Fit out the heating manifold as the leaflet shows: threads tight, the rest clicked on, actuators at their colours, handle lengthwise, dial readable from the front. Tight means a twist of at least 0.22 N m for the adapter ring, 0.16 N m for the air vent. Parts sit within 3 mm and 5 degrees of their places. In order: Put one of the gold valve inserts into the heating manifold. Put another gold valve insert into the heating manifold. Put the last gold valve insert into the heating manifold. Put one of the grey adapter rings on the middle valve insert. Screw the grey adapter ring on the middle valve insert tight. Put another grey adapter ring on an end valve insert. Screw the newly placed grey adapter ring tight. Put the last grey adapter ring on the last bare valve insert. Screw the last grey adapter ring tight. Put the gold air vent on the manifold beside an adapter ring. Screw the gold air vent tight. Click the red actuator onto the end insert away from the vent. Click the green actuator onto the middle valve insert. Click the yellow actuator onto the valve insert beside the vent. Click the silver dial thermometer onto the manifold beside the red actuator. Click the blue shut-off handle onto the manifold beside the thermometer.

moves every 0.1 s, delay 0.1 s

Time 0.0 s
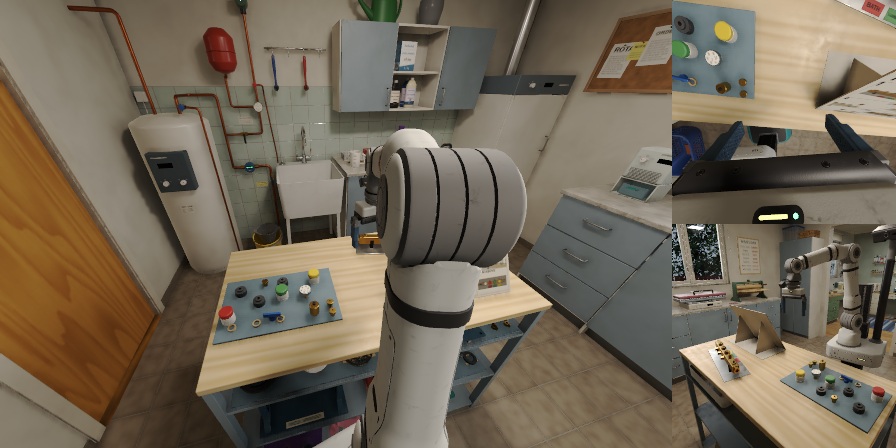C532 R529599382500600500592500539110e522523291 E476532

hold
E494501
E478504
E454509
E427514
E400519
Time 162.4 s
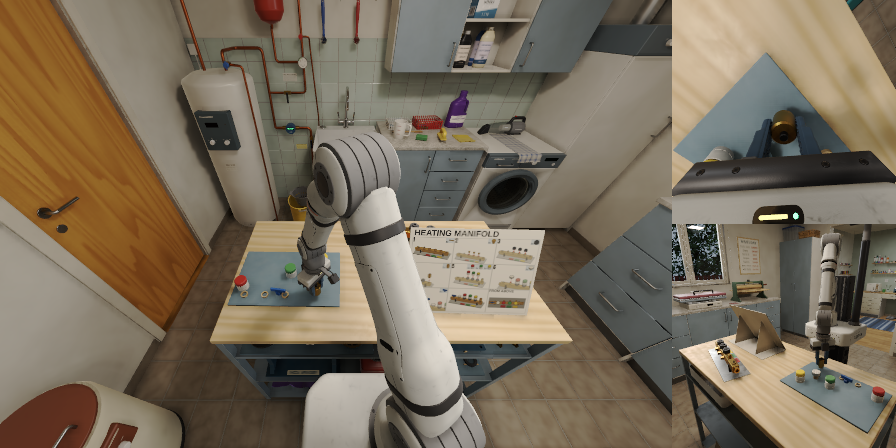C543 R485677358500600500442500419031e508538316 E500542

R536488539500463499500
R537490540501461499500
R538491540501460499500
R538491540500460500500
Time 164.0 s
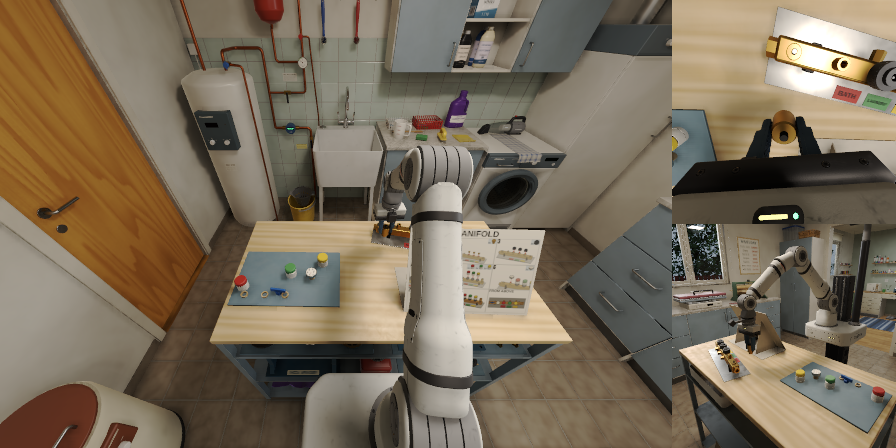C543 R555661414499600500599501516031e546551336 E500542

R553490510501457499500
R554490507500457499500
R554491504500458499500
R555491501500459500500
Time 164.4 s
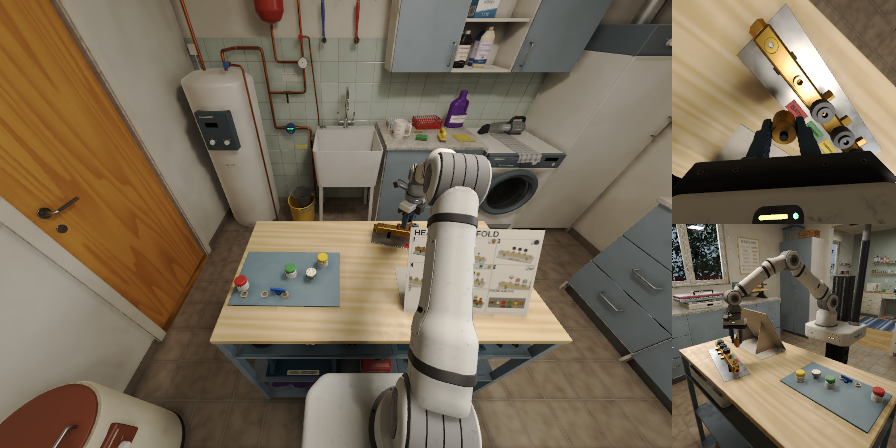C543 R577657418500600500570500571031e557556338 E500542

R555490498500460500500
R555491496500460500500
R554491496501460499500
R554492495501460499500
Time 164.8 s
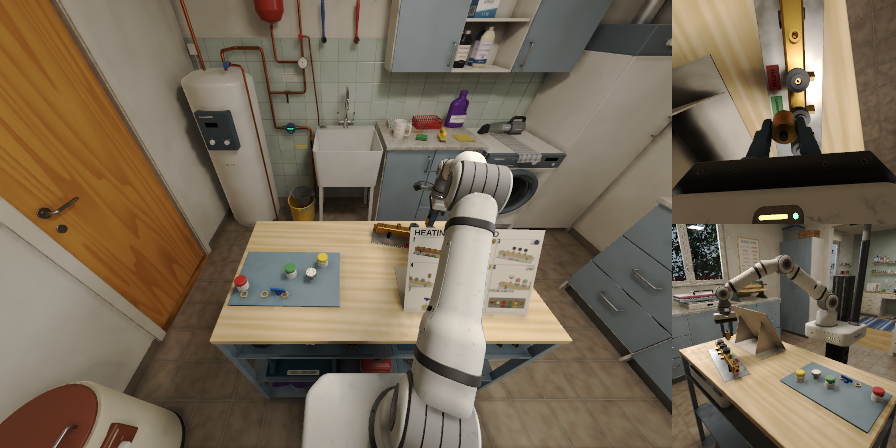C543 R601653418499600500518500598031e569560337 E500542

R555492495500460499500
R555498496500460500500
R553505497500462500500
R543517497500469499500
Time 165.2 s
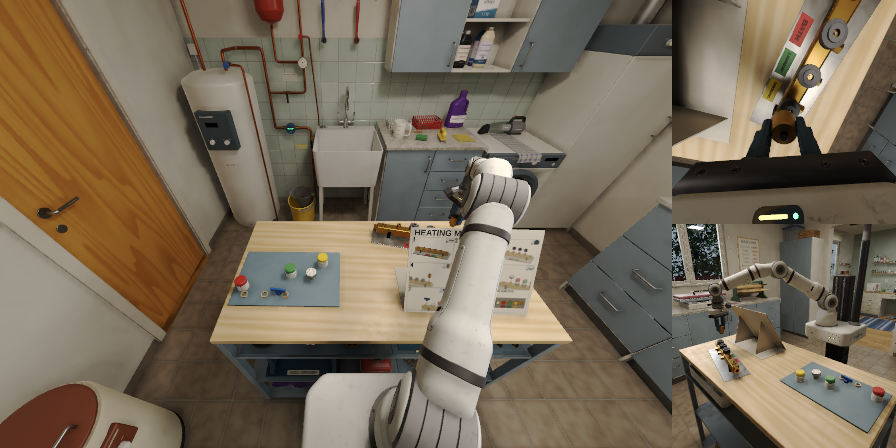C543 R624651416500600500461500592031e580568337 E500542

R531527497500477499500
R517526498500487500500
R507519499501495500500
R501508500
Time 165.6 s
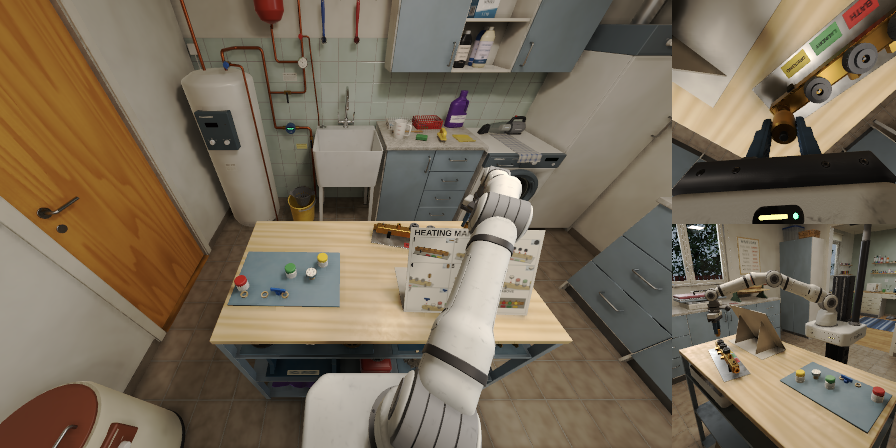C543 R638660414500600499432500573031e588579338 E500542

hold
hold
R500500500
hold
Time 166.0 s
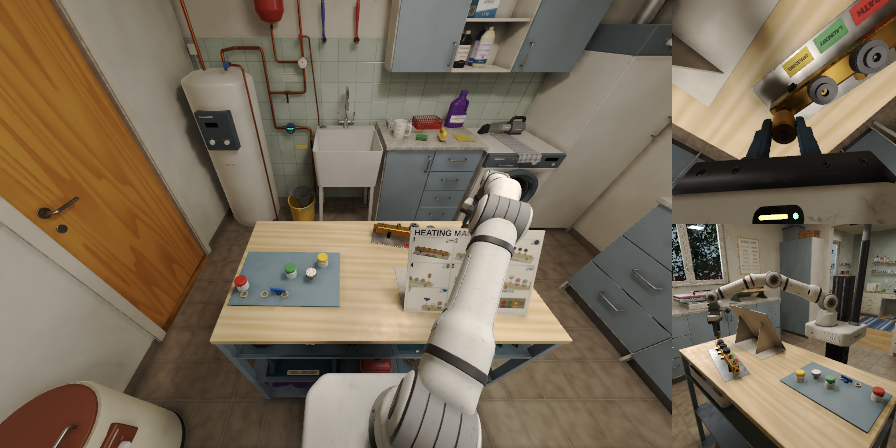C543 R638662414500600501431500573031e589580339 E500542

R499504501
R499508501
R499510501
R500509500500502500500
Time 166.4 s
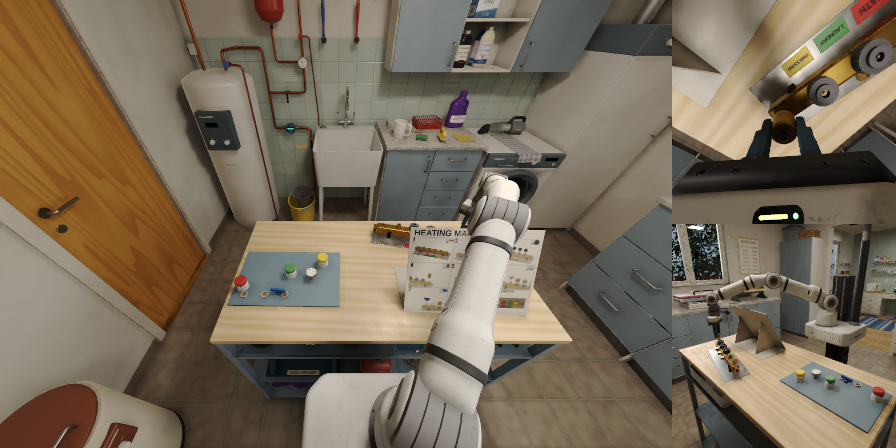C543 R638665415500600500431500573031e589581339 E500542

R500505500500517500500
R500502500500535500500
R500502500500548500500
R500502500500555500500
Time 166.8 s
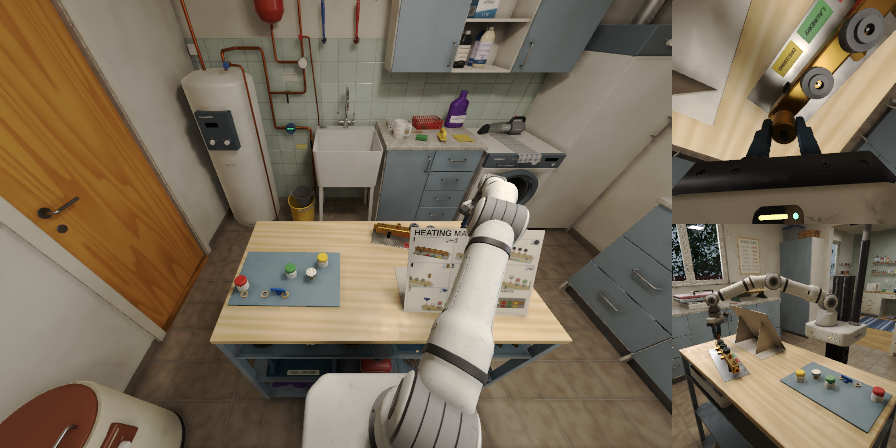C543 R638666415500600500459500591031e589582340 E500542

R500502500500557501500
R500502500500558501500
R500502500500558501500
R500502500500558501500
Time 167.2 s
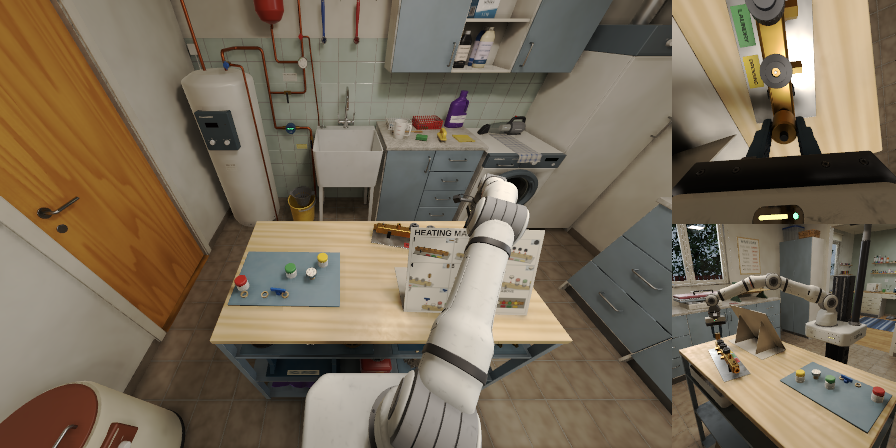C543 R638666415500600500539500592031e589582340 E500542

R500502500500558501500
R500502500501558501500
R500502500501558501500
R500502500501558501500
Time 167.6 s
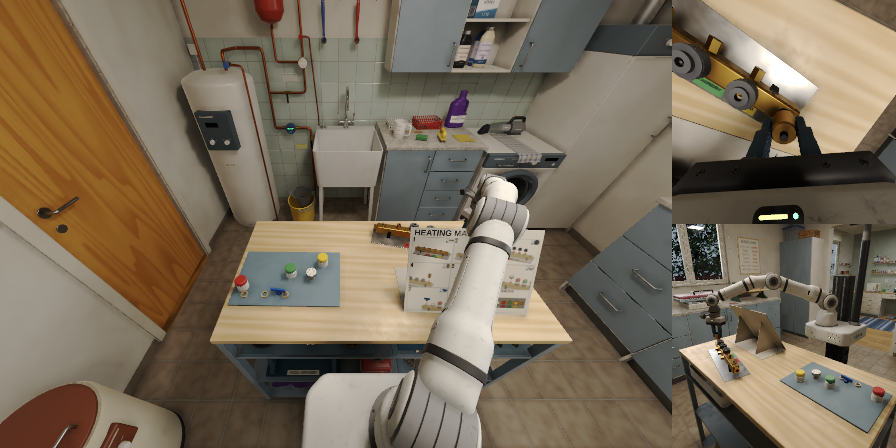C543 R638666415500600500594500533031e589582340 E500542

R500502500501558501500
R500502500501558501500
R500502500501558500500
R500502500501557500500
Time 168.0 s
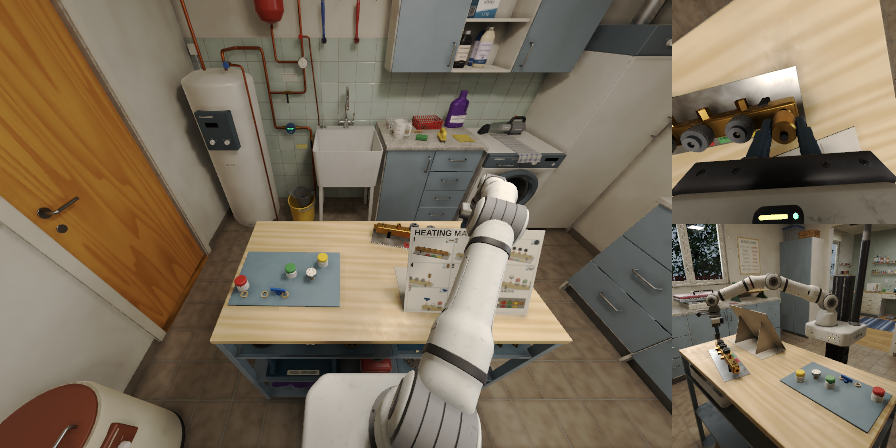C543 R638666415500600500588500452031e589582340 E500542

R500502500501557500500
R500502500501558500500
R500502500501558500500
R500502500501558500500
